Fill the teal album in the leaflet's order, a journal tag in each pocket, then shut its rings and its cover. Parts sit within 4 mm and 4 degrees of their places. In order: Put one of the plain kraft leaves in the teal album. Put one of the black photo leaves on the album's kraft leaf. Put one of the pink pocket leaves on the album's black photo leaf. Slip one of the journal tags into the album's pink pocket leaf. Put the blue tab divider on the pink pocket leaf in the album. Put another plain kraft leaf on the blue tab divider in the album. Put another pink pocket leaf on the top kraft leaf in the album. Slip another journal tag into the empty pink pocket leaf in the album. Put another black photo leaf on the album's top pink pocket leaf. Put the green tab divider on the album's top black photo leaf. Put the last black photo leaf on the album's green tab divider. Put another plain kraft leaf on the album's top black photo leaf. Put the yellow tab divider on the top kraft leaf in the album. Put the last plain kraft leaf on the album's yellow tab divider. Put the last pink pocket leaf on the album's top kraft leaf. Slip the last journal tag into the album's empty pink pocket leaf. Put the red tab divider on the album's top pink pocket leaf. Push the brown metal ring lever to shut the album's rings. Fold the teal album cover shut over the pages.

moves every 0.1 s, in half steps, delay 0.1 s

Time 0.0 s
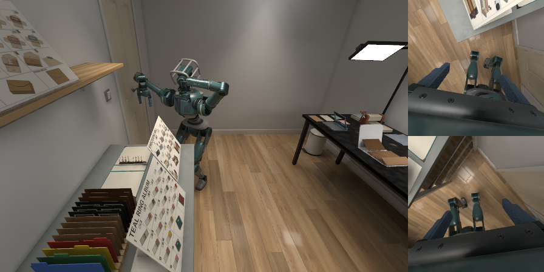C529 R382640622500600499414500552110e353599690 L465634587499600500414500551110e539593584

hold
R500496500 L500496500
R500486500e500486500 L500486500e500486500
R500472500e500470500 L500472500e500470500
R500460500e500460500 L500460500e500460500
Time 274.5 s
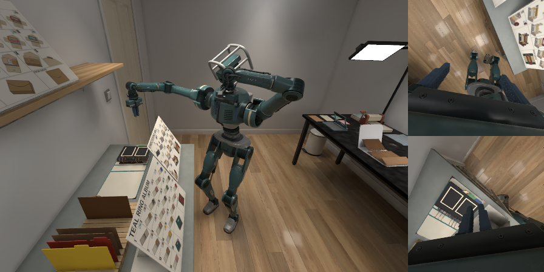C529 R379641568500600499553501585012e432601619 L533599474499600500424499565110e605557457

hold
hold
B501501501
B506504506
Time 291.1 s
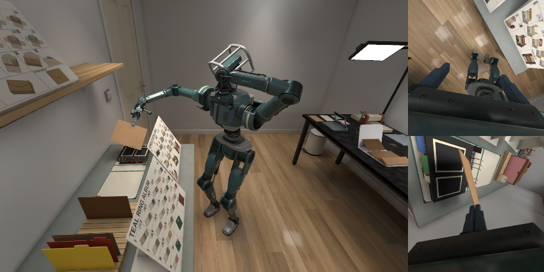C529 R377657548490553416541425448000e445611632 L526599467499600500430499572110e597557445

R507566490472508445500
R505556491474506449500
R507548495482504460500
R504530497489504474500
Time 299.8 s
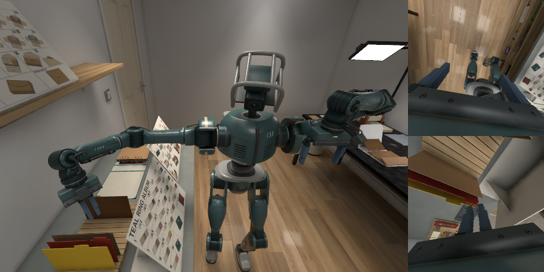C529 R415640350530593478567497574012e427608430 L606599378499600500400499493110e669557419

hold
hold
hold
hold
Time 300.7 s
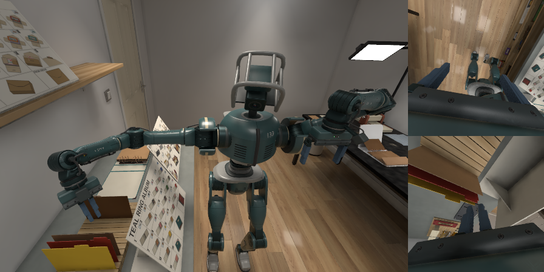C529 R415640350530593477567497574012e427608430 L606599379500600499400499493110e669557419

E473500
E441500
E407500
E380500
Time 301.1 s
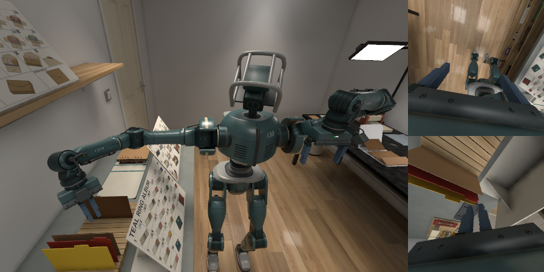C529 R415640350530593477567497574012e427608430 L606599379500600499400499493110e669557419

E367500
E368500
E385500
E415500
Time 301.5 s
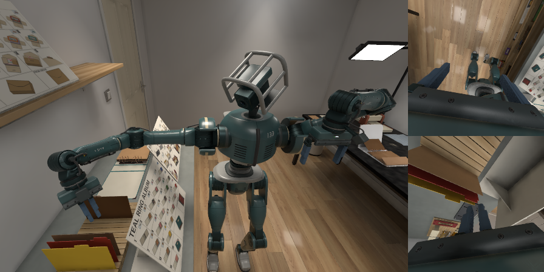C529 R415640351530593477567497574012e427608430 L606599379500600499400499493110e669557419

E451500
hold
hold
hold
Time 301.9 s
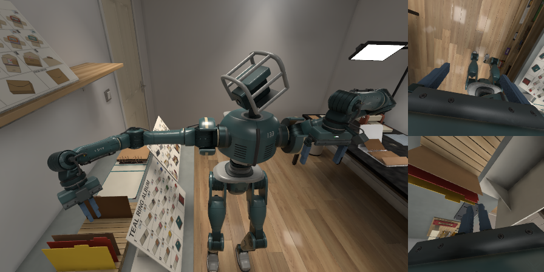C529 R415640351530593477567497574012e427608430 L606599379500600499400499493110e669557419

hold
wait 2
R500500500500492504500
R499502502502480512500
R498502504503466519500
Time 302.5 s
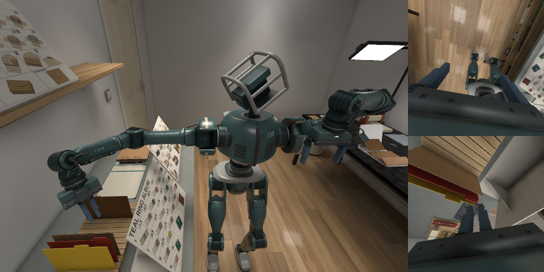C529 R415640351528593478564498577012e427608430 L605599379500600499400499493110e669557419

R497502503502454525500
R495502502505446528500
R494502504507442529500
R495502502508442527500
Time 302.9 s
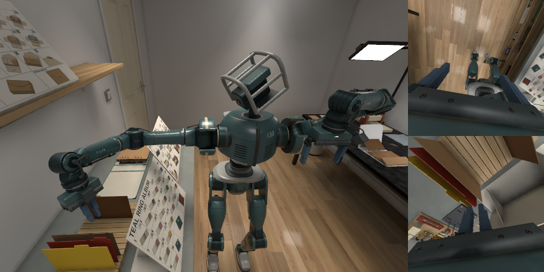C529 R414641351516598489533505594012e428607426 L606599379500600499400499493110e669557419

R496502505509446524500
R497502503508460517500
R497500501506474511500
R498500499504486506500
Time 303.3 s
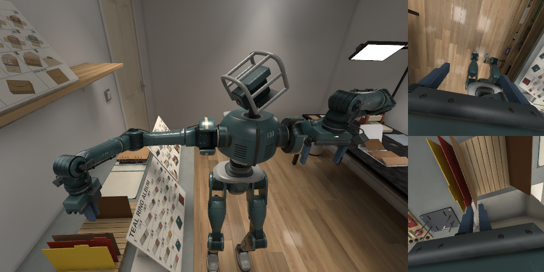C529 R413641352502600498498502600012e428607424 L606599379500600499400499493110e669557419

R500500500
hold
hold
R491508492
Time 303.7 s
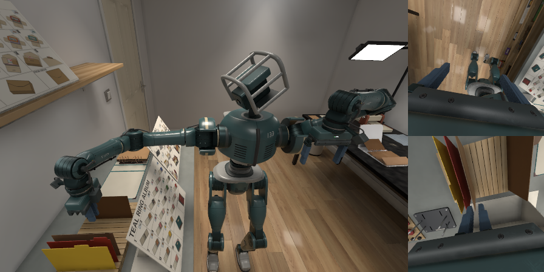C529 R413641352500600499494501600012e428607423 L606599379500600499400499493110e669557419

R483516479
R470530463498502499500
R458540451
R453546447
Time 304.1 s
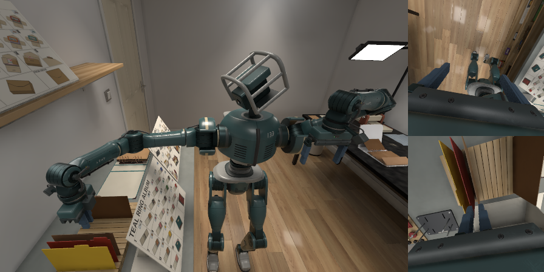C529 R407647345501600499495501600012e430606415 L606599379500600499400499493110e669557419

R459546449
R471546461
R484544476
R492538488
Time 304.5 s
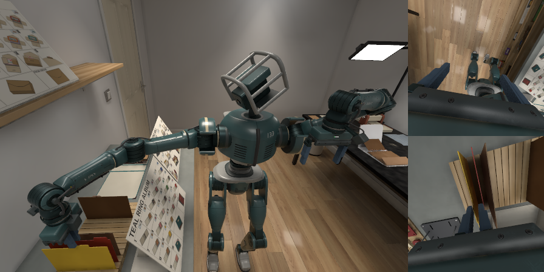C529 R400657336501600499495501600012e435607403 L606599379500600499400499493110e669557419

R497530497
R498522499
R500514500
R500508500
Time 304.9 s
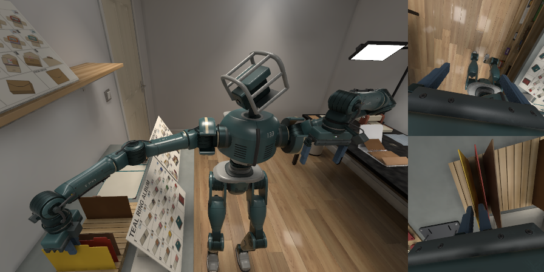C529 R400662336501600499495501600012e435609403 L606599379499600499400499493110e669557419

hold
hold
hold
R500500500500500500488
hold
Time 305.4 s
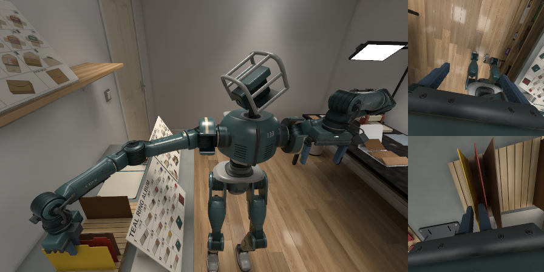C529 R400663336501600499495501600010e435609403 L606599379500600499400499493110e669557419

hold
hold
R500496500
R500488500
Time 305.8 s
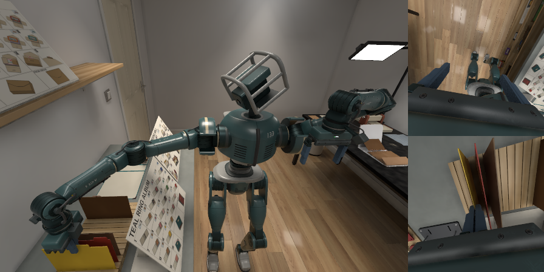C529 R400662336501600499494501600001e435609403 L606599379500600499400499493110e669557419

R500476500499502502500
R500462500500500504500
R498444499499500513500e495474515
R494426499499500528500
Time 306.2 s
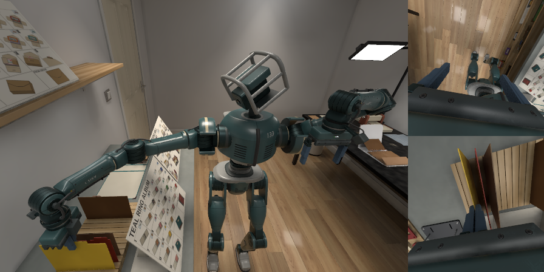C529 R400654336496600498495502600001e435606404 L605599379500600499400500493110e669557419

R489410500499500543500
R486398498498502554500
R486390498497502562500
R483386499498500565500
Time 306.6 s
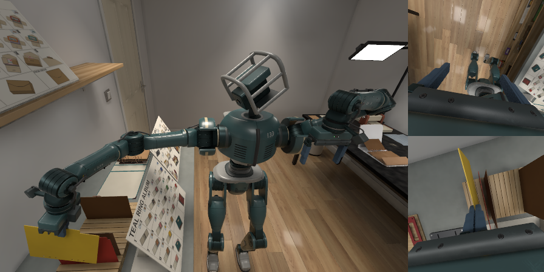C529 R397633336459591496495502600001e433601409 L606599379500600499400500493110e669557419

R486386498496500564500
R488390497498500560500
R490406498497500551500
R494434499499500537500
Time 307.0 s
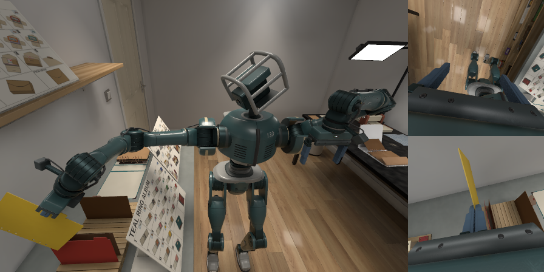C529 R394609335424565494494502600001e433598410 L606599379500600499400499493110e669557419

R496462500499500522500
R498484499500500509500
hold
hold
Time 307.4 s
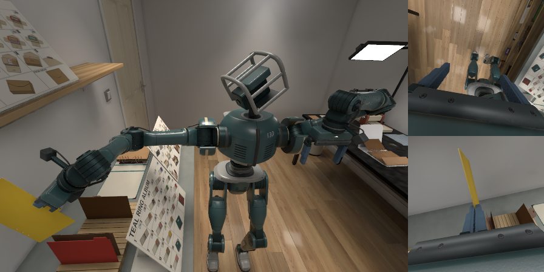C529 R394604336418558494494502600001e433597410 L606599379500600499400499493110e669557419

B499500499
B495501495
B486504486
B476507475
B466509465
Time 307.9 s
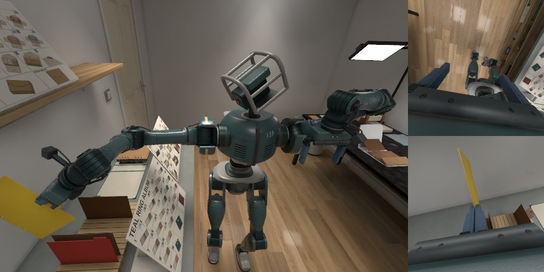C529 R391605343418558497497501600001e433597420 L604599381500600500400500496110e668557420

B457512456
B450515449
B445517443
B440518438
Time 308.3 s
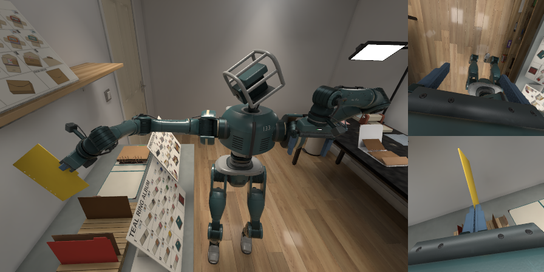C529 R382605388419558508511501599001e434597460 L598599396500600500400500510110e667557425

B436519434
B435520432
B436521432
B437520434
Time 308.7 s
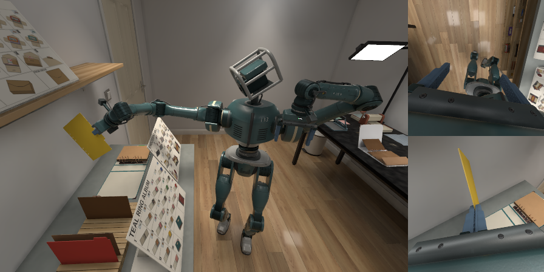C529 R380605453422558524530502595001e446597514 L594598418500600499404500529110e667557432

B440519437
B445517442
B451515448
B457512456
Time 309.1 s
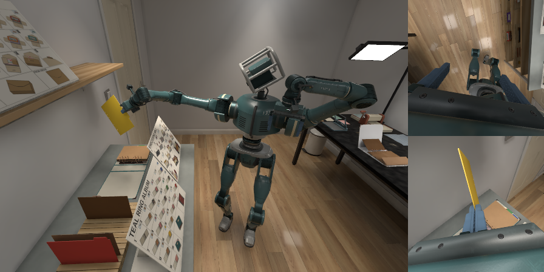C529 R390604511428558538547502588001e465597558 L594598438499600500411500546110e668557438

B465509464
B475507474
B485504484
B494501494
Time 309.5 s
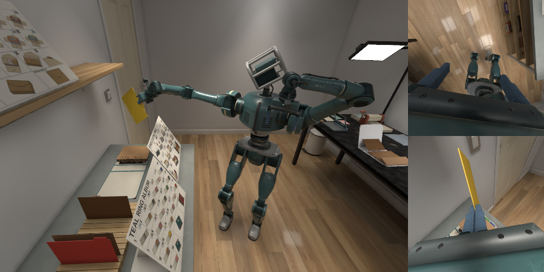C529 R400604542432558544556502583001e477597577 L595598448499600499416500555110e669557441

B500497498
B503492496
B504487492
B505482489
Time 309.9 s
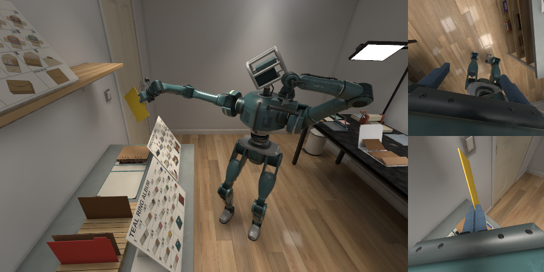C529 R399604544432558546557501582001e474597580 L592599449499600500417499556110e665557441

B506477487
B507473485
B508469482
B509467481
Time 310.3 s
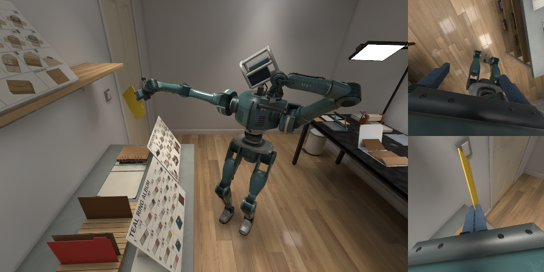C529 R389604557434558548560501580001e465597589 L578599453499600500419499559110e650557443

B509465480
B509464479
B510463478
B510463479
